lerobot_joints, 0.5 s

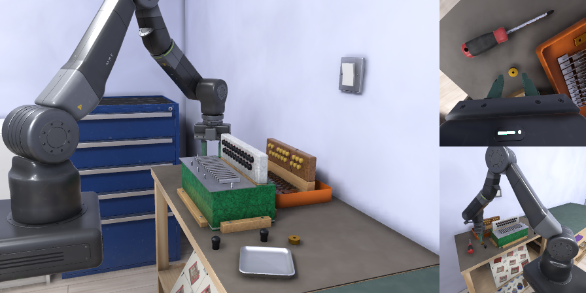R joints -35 47 83 0 50 -29, 528 248 55, 0 0 -100, 90 -44 0, 39. Torso joints 487. Base. Camera 161 -893 387, 32 92 -23, 95 -32 1
{"j1.pos": -35.0, "j2.pos": 46.8, "j3.pos": 83.0, "j4.pos": -0.1, "j5.pos": 50.0, "j6.pos": -28.8, "grip.pos": 36, "t1.pos": 486.9, "forward.pos": 0.0, "left.pos": 0.0, "turn_left.pos": 0.0}

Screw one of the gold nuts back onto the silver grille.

{"j1.pos": -34.9, "j2.pos": 50.7, "j3.pos": 83.7, "j4.pos": -0.2, "j5.pos": 45.4, "j6.pos": -28.9, "grip.pos": 36, "t1.pos": 486.9, "forward.pos": 0.0, "left.pos": 0.0, "turn_left.pos": 0.0}
